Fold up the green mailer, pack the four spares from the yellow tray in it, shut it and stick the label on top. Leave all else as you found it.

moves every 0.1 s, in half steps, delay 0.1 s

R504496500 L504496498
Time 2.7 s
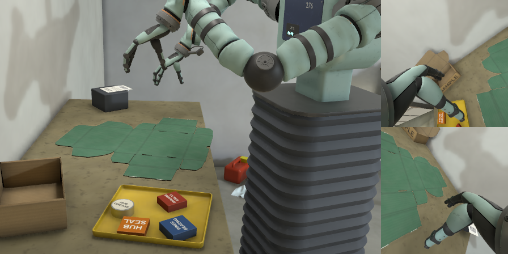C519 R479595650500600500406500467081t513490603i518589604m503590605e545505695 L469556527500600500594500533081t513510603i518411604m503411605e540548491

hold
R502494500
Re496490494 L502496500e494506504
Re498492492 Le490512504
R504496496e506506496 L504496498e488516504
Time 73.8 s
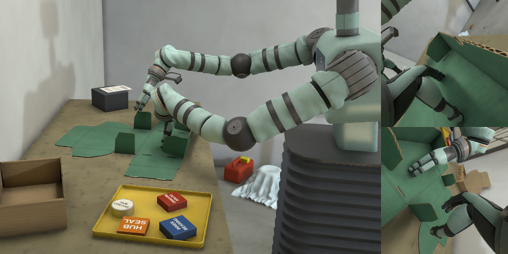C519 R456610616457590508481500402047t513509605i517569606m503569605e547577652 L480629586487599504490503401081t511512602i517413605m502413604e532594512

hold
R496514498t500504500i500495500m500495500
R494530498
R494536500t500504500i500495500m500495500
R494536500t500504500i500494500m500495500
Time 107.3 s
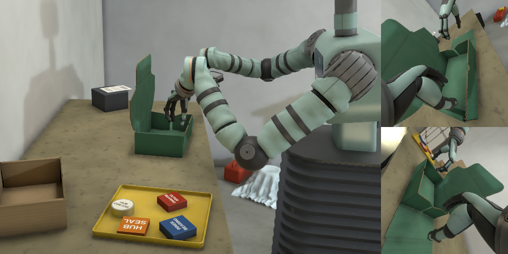C519 R491607627467594492443474422064t513501604i517577605m503577605e580586683 L489606569499600496563498422040t512487604i518434605m503435605e541605507

R519498527480520485500 L520496509504468502500e510510510
R517502528480520485500 L518500509504466502500e504504502
R517504530478520485500 L516502510504466504500e504504504
R517504530478520485500 L514506508504466504500e504504504
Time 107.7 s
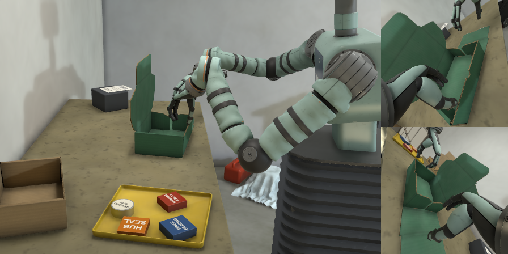C519 R495607633477595480429470437064t513501604i517577605m503577605e586586687 L493606572497600499581502441040t512487604i518434605m503435605e543608509

R517502528480520485500 L514508506504466502500e500500500
R517504528480520485500 L514510506504466502500e498498500
R517504528478520485500 L514512506504468502500e500498502
R517504528478520485500 L512520504502474502500e506504504
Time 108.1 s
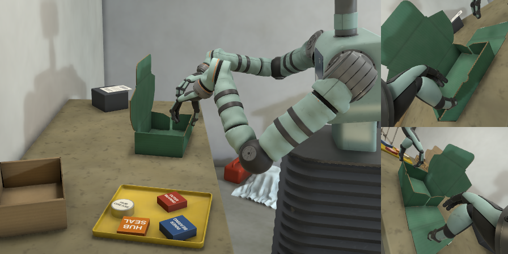C519 R499609640484593467416470454064t513501604i517577605m503577605e593585689 L496608574495600501593505465040t512487604i518434605m503435605e544608509

R517504528480520485500 L510528504502480502500
R517506528479520483500 L506536502502488502500
R517504530479520483500e524504503 L504538498
R517504528478522485500e524504503 L502530496500498500500
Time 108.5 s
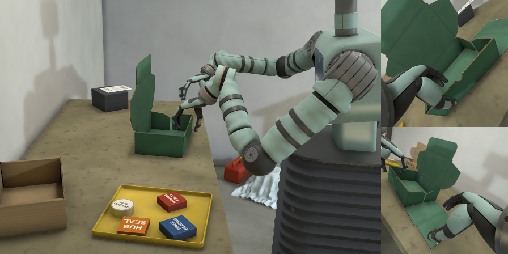C519 R502610646490588454407475473064t513501604i517577605m503577605e599584691 L498614575493600502598507480040t512487604i518434605m503435605e546610509

R517506526478522485500 L502518498e508508500
R517508526480520485500 L502508498e508508504
R515512524480520485500
R511518518480520485500
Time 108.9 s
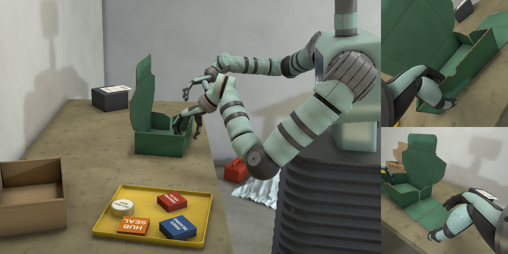C519 R506612652491580441402484492064t513501604i517577605m503577605e604584693 L498620575493600501598507481040t512487604i518434605m503435605e548612508

R506524510480520485500
R504532506482518487500
R502538504484516488500
R502542500488510492500
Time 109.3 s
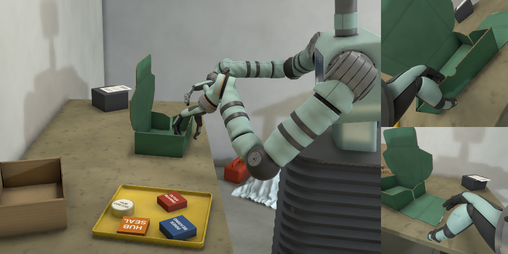C519 R507618655491571430400495509064t513501604i517577605m503577605e607586692 L498620575493600501598507481040t512487604i518434605m503435605e548612508

R502540500494506496500
R502532498
R502520498
R502508498
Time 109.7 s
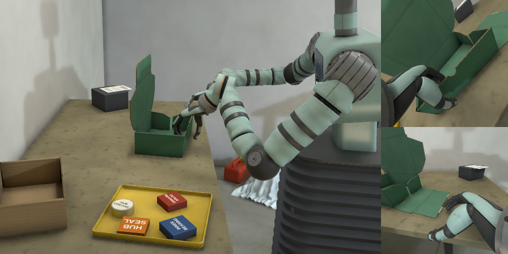C519 R507627655489567427401500514064t513501604i517577605m503577605e608591689 L498620575493600501598507481040t512487604i518434605m503435605e548612508

hold
hold
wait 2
L502498496
hold
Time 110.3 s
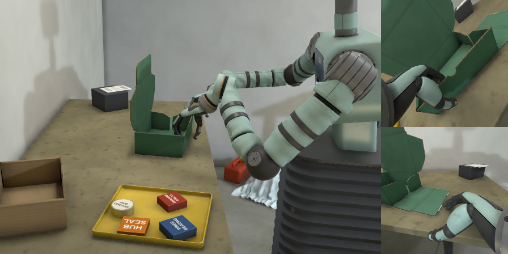C519 R507628655489567427401500514064t513501604i517577605m504578605e608592689 L498620575493600501598507481040t512487604i518434605m503435605e548612508

Rm499500500
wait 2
R494494494 L498496496t500496500i500505500m500505500
R486492492500498500500 L496496496500498500500
L496498496t500496500i500505500m500505500
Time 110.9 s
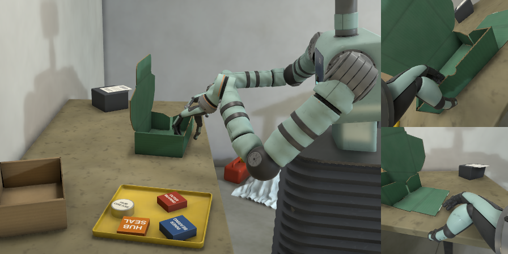C519 R507628655489567427401500514064t513500604i517577605m503577605e607592689 L498620575493600501598507481038t512486604i518435605m503436605e548612508

R498496496 Lt500496500i500505500m500505500
Lt500496500i500505500m500505500
Lt500496500i500506500m500505500
Lt500496500i500506500m500505500
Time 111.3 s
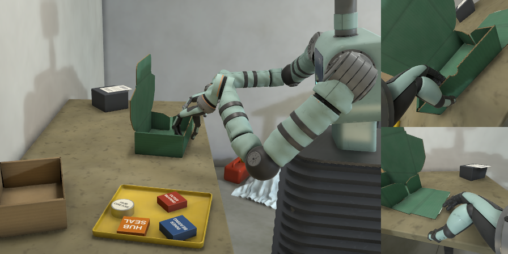C519 R505627654490567427401500513064t513501604i517577605m503577605e606592689 L497620574493600501598507482026t513481604i518442605m503443605e548612508

Lt500496500i500506500m500505500
Lt500495500i500506500m500505500
Lt500495500i500506500m500505500
Lt500495500i500506500m500505500
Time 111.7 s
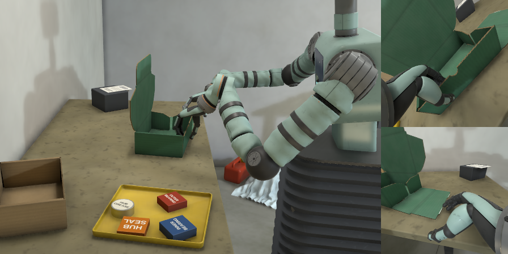C519 R505627654490567427401500513064t513501604i517577605m503577605e606592689 L497620574493600501598507482015t513477605i518449606m503449605e548612508

L502496498t500495500i500506500m500505500
L500492498500500498500t500495500i500506500m500505500
L498488500500500494500t500495500i500502499m500505500
L490476500498500486500t500495500e479480519
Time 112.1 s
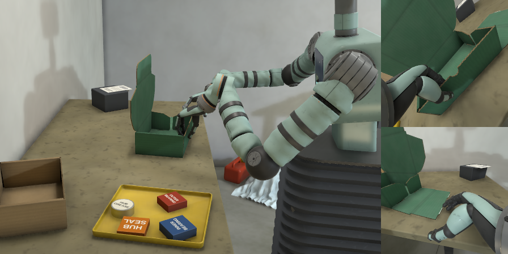C519 R505627654490567427401500513064t513501604i517577605m503577605e606592689 L497619574494600501598506482003t513471605i518455606m503455605e548612508

L484462500495500480500t500494498i500505498m500501499e461464523
L478454501495500478500t502484493i499511495m501504497e455454525
R502496496 L476456501495500476500t503475488i498517492m501507496e453450523
R500496486 L478462503497500480500t503473486i498517491m501507496e454448513
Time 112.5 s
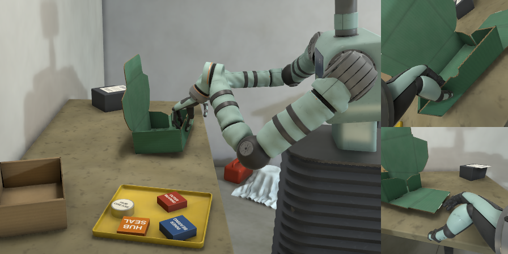C519 R505627654490567427401500513064t513501604i517577605m503577605e606592689 L493612575510600498598490482000t513470605i518459605m504458604e538603514

R499496476 L482468501498500484500t503473487e462452505
R499494468 L488478498i498517491m500508496e476466503
R497496466i501501500 L496488498500500496500
R499496472
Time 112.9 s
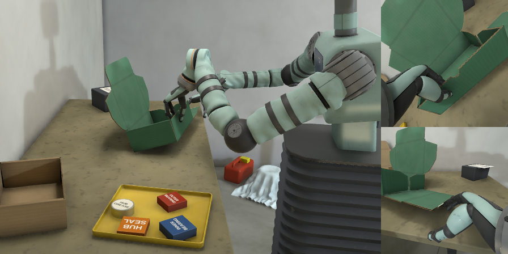C519 R504627649490567427401500514064t513501604i517577605m503577605e604592688 L489607575520598496596480482000t512468604i518459605m505458605e533595515

R499496482
L508502498502500504500
R502496496 L514510496502500510500
L520520493502500516500
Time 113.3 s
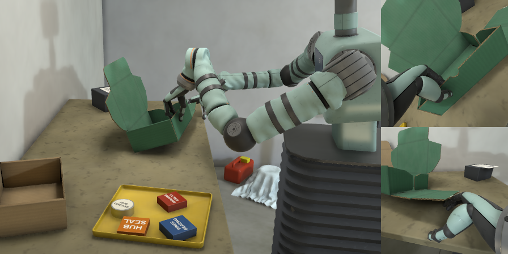C519 R504627646490567427401500513064t513501604i518578605m503577605e604593688 L490607575519598497596480482000t512468604i517459605m504458605e533596515

L526530493505500520500
L528534495505500520500
L526536495505500520500e529534475
L520532495503500518500t505474487e527530475
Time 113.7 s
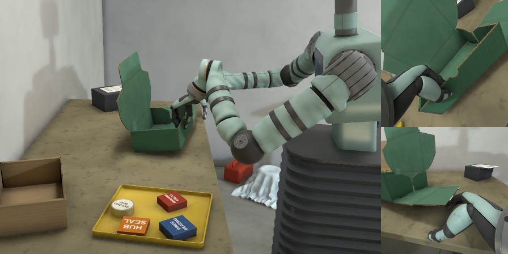C519 R504627646490567427401500513064t513501604i518578605m503577605e604593688 L495614575504600500598496482000t512468604i517459605m504458605e540605508

L516526496502500516500
L510518498502500510500
Ri500500499 L506512496
L502508496500500502500
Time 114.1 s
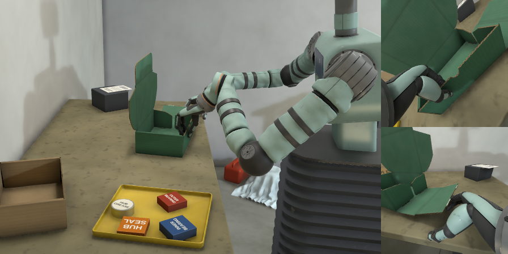C519 R504627646490567427401500513064t513501604i518578605m503577605e604593688 L497619575493600501598507482000t513468604i517459605m504458605e543608504

L502508496
hold
L500508496500500498500
Ri500500501
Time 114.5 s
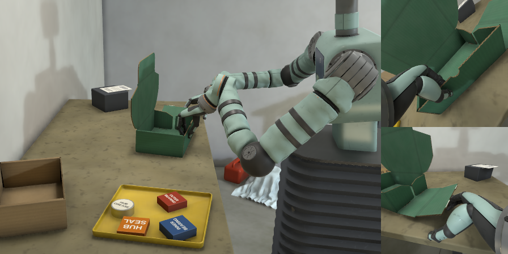C519 R504627646490567427401500513064t513501604i518577605m503577605e604593688 L497620575492600501598508482000t513468604i517459605m504458604e543608504

hold
hold
hold
R502494496
hold
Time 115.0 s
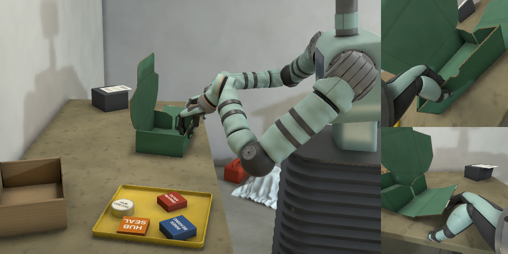C519 R504627646490567427401500513064t513501604i518578605m503577605e604593688 L497620575492600502598508482000t513468604i517459605m504458604e543608504

R502494496
hold
hold
R514488494500504500500
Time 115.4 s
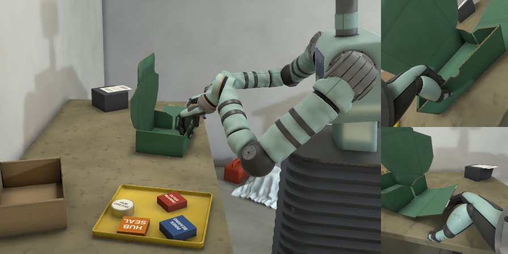C519 R504627646490567427401500513064t513501604i518578605m503577605e604592688 L497620575492600502598508482000t513468604i517459605m504458604e543608504

R524476491500506500500 L500506496
R518454483502504500500
R503434474506500500500
R491428466512492498500
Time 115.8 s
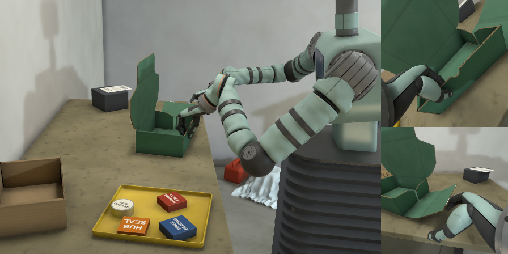C519 R508620644488568428401500516064t513501604i518578605m503577605e607588691 L497620575492600502598508482000t513468604i517459605m504458604e543608504

R487434462518486497500
R487448466518484497500
R489464472516484500500i501500499
R491470474514486500500
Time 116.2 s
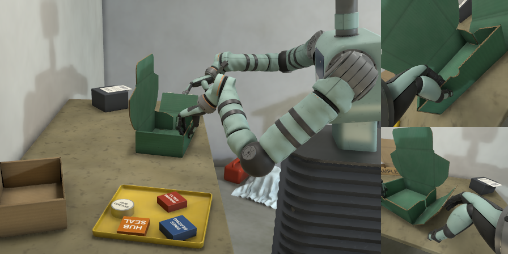C519 R505608637496577436400500507064t513501604i517577606m503577605e599579693 L497620575492600502598508482000t513468604i517459605m504458604e543608504

R491472474514486500500
R491476474514486502500
R491480474512486504500i501502500
R491480472512486504500
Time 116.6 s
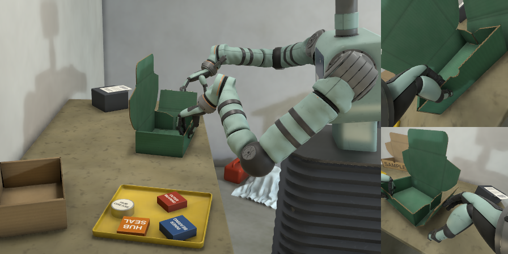C519 R503603632502583444400499496064t513501604i518576605m503577605e591576693 L497620575492600502598508482000t513468604i517459605m504458604e543608504

R489480470514486504500
R487482464518482505500 Li498517492m500508495
R485482456522476507500i500502500
R483484454524472509500i500502501
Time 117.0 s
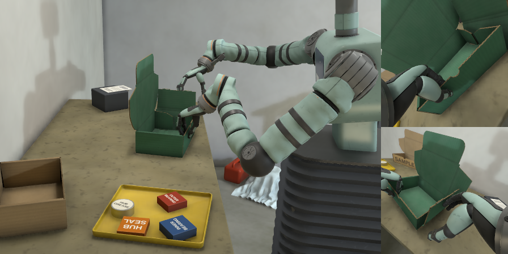C519 R501600626505589455402497483064t513501604i518577605m503577605e584574690 L497620574492600502598508482000t513468604i518459605m505458604e543608504

R483490454522472511500
R485496460518472511500
R485498468518470511500i500501500
R487500472516468512500
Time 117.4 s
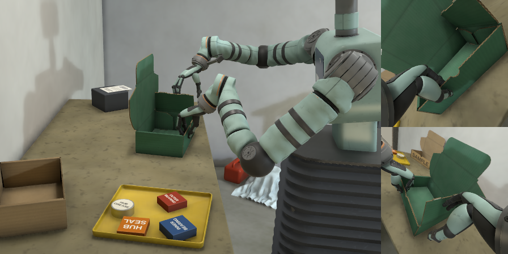C519 R497599617505596474409494458064t513501604i518577606m503577605e571574684 L497620574492600502598508482000t514468604i518459605m505458604e543608504

R489504476514468510500
R491508476514466510500
R491510480514466510500i501503499
R492510484510466510500
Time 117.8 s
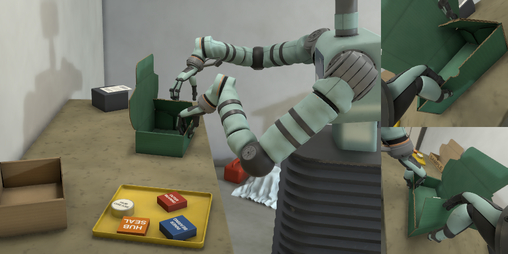C519 R495601614503599484422493438064t513501604i517577606m503577605e567574680 L497620574492600502598508482000t514468604i518459605m505458604e543608504

R490512484508466508500
R490514486508466508500
R490514488506464508500e481518475
R490514492504464506500
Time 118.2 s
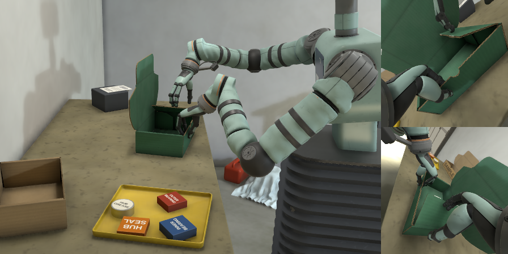C519 R492604611500600491444492418065t513501604i518578605m503577605e562577675 L497620574492600502598508482000t514468604i518459605m505458604e543608504

R490516494504464506500
R490518494504464506500
R490518494502464504500
R490522496502466502500i501500500
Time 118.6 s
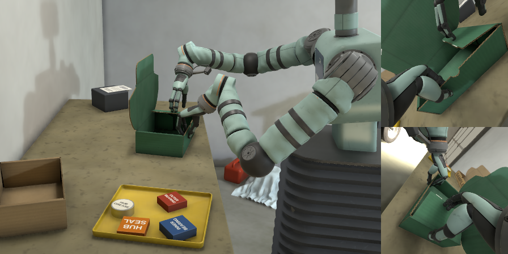C519 R489609610498600493469492405065t513501604i518579605m503577605e558579669 L497620574492600502598508482000t514468604i518459605m505458604e543608504

R490524496502470502500i500499500m501501500
R492522490504482500500i500498500
R496516486508494498500
R500508492
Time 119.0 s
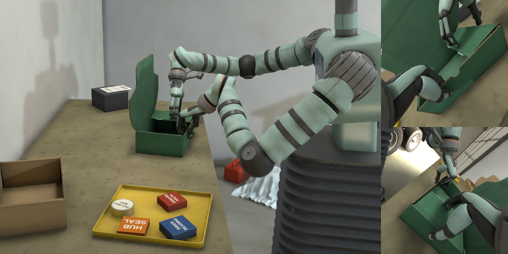C519 R488613609499600494484494402064t513501604i518578605m504577605e555580665 L497620574492600502598508482000t514468604i518459605m505458604e543608504

hold
hold
R502500496506502500500t500503500i500496500m500497500
R504504492508502500500t500505500i500493500m500495500
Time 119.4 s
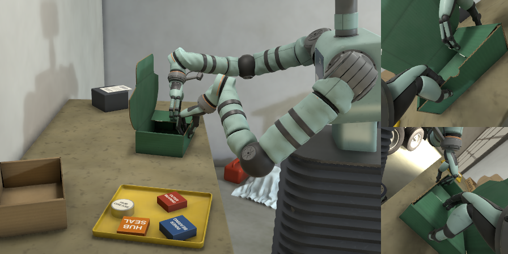C519 R488614609499600497483497402063t513501604i518577605m504577605e554580664 L497620574492600502598508482000t514468604i518459605m505458604e543608504

R504508496t500505500m500495500 Li498516492
R504512502t500501500i500494500m500495500
R504514504502500500500i500494500m500495500
R502516506i500494500m500495500
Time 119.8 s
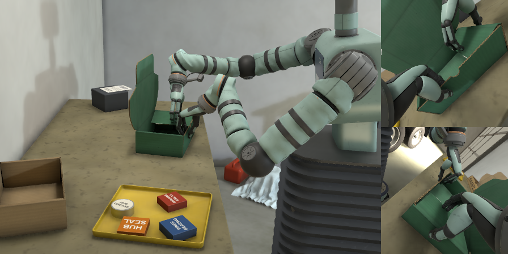C519 R488616609499600499483499402056t513503604i518571605m504573605e554580664 L497620574492600502598508482000t514468604i517458605m505458604e543608504

R502518506m500495500
R502518506i500495500m500495500
R502516506t500508500m500499500
R502512506t500509500
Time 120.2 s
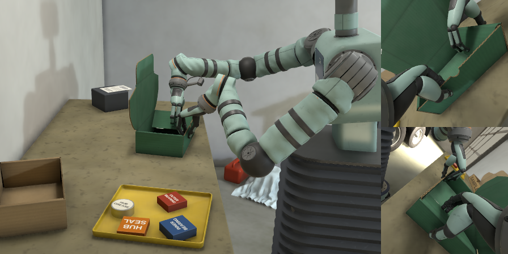C519 R489621610499600500483500402050t513505604i518566605m504568605e556583664 L497620574492600502598508482000t514468604i517458605m505458604e543608504

R502512506t500509500i500496500m500499500
R500512506t500507500i500494500m500497500
R500510504t500505500i500494500m500496500
R502508504t500505500i499494500m500495500
